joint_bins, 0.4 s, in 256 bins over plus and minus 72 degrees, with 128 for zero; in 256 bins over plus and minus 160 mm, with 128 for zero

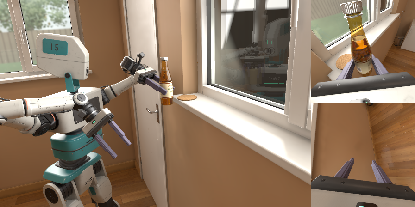R joints 142 55 -122 128 -100 66 144, 498 -215 1139, 67 4 -74, -69 -34 -64, 70. L joints 117 32 -78 105 -117 87 67, 580 95 1312, 87 -7 -49, -8 -100 0, 60. Torso joints 384. Camera 1046 -932 1578, -44 85 -28, 89 44 -7

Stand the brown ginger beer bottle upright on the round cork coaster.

128 128 128 128 128 128 128 140 136 123 122 103 125 136 124 88 129
